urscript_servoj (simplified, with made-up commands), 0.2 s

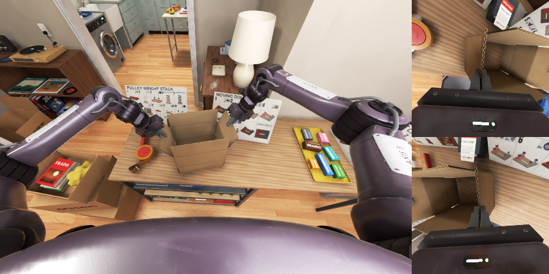R joints 82 32 -88 67 -72 15 -67, 588 -117 284, -1 41 -91, 21 -89 -40, 3. L joints 56 55 -57 96 -74 -6 -44, 523 207 275, 18 -37 -91, 22 -89 40, 3. Torso joints 859. Base. Head 0 54. Camera 126 3 811, 59 0 -81, 0 -100 0
right: servoj([1.4268, 0.5559, -1.5321, 1.1624, -1.2511, 0.2579, -1.1690])
right: rq_move(249)
left: servoj([0.9748, 0.9578, -1.0024, 1.6740, -1.2974, -0.1105, -0.7615])
left: rq_move(249)
set_torso([0.859])
set_base([0.000, 0.000, 0.0000])
set_head([0.0017, 0.9437])

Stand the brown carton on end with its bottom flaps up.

right: servoj([1.4154, 0.5561, -1.5401, 1.1682, -1.2390, 0.2384, -1.1684])
right: rq_move(156)
left: servoj([0.9568, 0.9600, -0.9977, 1.6797, -1.2669, -0.1015, -0.7666])
left: rq_move(156)
set_base([0.000, 0.000, -0.0009])
set_head([-0.0011, 0.9434])
